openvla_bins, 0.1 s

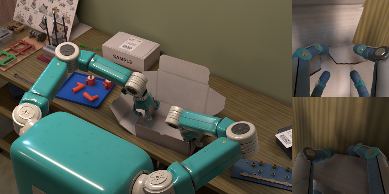R 214 163 1757, 48 41 78, -85 44 29, 33, tips 0 -22 123, 25 0 123, 0 25 124, -29 0 123. L 8 58 1832, 20 51 84, -26 -80 55, 59, tips 0 37 123, 34 0 123, 0 -35 123, -34 0 123. Base. Camera 1296, -1 -76 -64

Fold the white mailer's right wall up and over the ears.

128 128 128 129 126 129 58 128 129 128 127 128 128 128 128 128 127 128 128 126 119 121 126 128 127 122 128 128 128 128 128 128 128 129 128 128 128 128 128 128 128
